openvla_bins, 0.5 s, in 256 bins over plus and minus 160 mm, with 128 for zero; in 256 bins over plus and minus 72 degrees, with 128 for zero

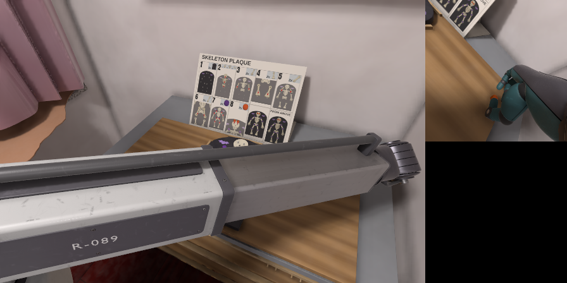R 410 118 711, 4 75 66, 25 -64 72, 9, tips 18 28 104, 18 67 105, 7 36 86, -8 31 78, -18 32 70. Base. Camera 1382, -6 -75 -66

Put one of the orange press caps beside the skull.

134 129 130 129 130 129 24 128 128 128 128 128 128 128 128 128 128 128 128 128 128 128 128 128 128
